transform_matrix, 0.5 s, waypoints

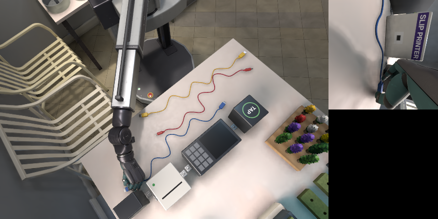R 790 -465 11, 36 -68 -64, 89 46 0, 16, tips 13 23 122, 15 72 123, 6 37 87, -9 31 79, -18 32 71. Base. Camera 890 -255 906, -34 8 -94, 49 87 -10
matrix: -0.296 0.886 0.357 0.790 0.571 0.464 -0.677 -0.465 -0.765 0.003 -0.644 0.011; gripper: 0.016; thumb: 0.013 0.023 0.122; index: 0.015 0.072 0.123; middle: 0.006 0.037 0.087; ring: -0.009 0.031 0.079; little: -0.018 0.032 0.071
base: 0.000 0.000 0.000

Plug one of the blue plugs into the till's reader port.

matrix: -0.295 0.886 0.357 0.790 0.573 0.463 -0.676 -0.465 -0.764 0.005 -0.645 0.010; gripper: 0.005; thumb: 0.015 0.031 0.122; index: 0.016 0.063 0.122; middle: 0.007 0.036 0.087; ring: -0.009 0.031 0.078
